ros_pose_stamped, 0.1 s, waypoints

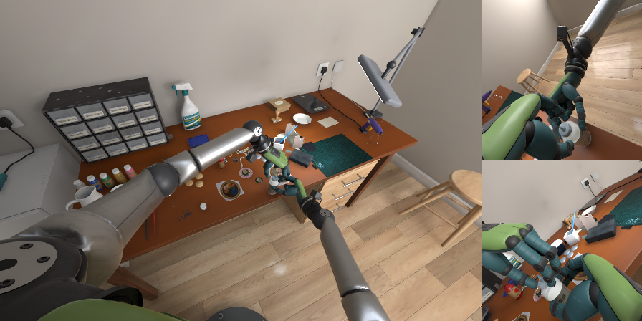R 612 99 60, 0 96 -27, 100 0 0, 31, tips 15 23 124, 24 69 125, 6 68 125, -10 43 56, -22 42 51. L 610 112 100, -1 1 -100, -18 98 1, 32, tips 15 -23 124, 24 -70 126, 6 -70 125, -10 -40 66, -21 -39 59. Camera 122 34 702, 62 29 -73, 42 -91 0
right_pose: {position: {x: 0.6116, y: 0.0986, z: 0.0597}, orientation: {x: -0.563, y: -0.562, z: -0.427, w: 0.430}}
right_gripper: {position: 0.0308}
right_thumb: {thumb_x: 0.0153, thumb_y: 0.0230, thumb_z: 0.1244}
right_index: {index_x: 0.0236, index_y: 0.0694, index_z: 0.1254}
right_middle: {middle_x: 0.0064, middle_y: 0.0682, middle_z: 0.1251}
right_ring: {ring_x: -0.0104, ring_y: 0.0426, ring_z: 0.0559}
right_little: {little_x: -0.0218, little_y: 0.0417, little_z: 0.0512}
left_pose: {position: {x: 0.6103, y: 0.1119, z: 0.1002}, orientation: {x: 0.091, y: -0.996, z: -0.006, w: 0.007}}
left_gripper: {position: 0.0320}
left_thumb: {thumb_x: 0.0148, thumb_y: -0.0231, thumb_z: 0.1245}
left_index: {index_x: 0.0239, index_y: -0.0697, index_z: 0.1258}
left_middle: {middle_x: 0.0062, middle_y: -0.0705, middle_z: 0.1253}
left_ring: {ring_x: -0.0097, ring_y: -0.0401, ring_z: 0.0657}
left_little: {little_x: -0.0211, little_y: -0.0386, little_z: 0.0589}

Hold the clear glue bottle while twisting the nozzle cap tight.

right_pose: {position: {x: 0.6115, y: 0.0983, z: 0.0592}, orientation: {x: -0.562, y: -0.564, z: -0.426, w: 0.430}}
right_gripper: {position: 0.0163}
right_thumb: {thumb_x: 0.0163, thumb_y: 0.0510, thumb_z: 0.1154}
right_index: {index_x: 0.0217, index_y: 0.0544, index_z: 0.1214}
right_middle: {middle_x: 0.0054, middle_y: 0.0552, middle_z: 0.1202}
right_ring: {ring_x: -0.0105, ring_y: 0.0423, ring_z: 0.0560}
right_little: {little_x: -0.0211, little_y: 0.0408, little_z: 0.0519}
left_pose: {position: {x: 0.6100, y: 0.1111, z: 0.0998}, orientation: {x: 0.299, y: -0.954, z: 0.000, w: 0.006}}
left_gripper: {position: 0.0323}
left_thumb: {thumb_x: 0.0148, thumb_y: -0.0229, thumb_z: 0.1240}
left_index: {index_x: 0.0229, index_y: -0.0708, index_z: 0.1248}
left_middle: {middle_x: 0.0062, middle_y: -0.0705, middle_z: 0.1252}
left_ring: {ring_x: -0.0097, ring_y: -0.0401, ring_z: 0.0658}
left_little: {little_x: -0.0206, little_y: -0.0388, little_z: 0.0586}
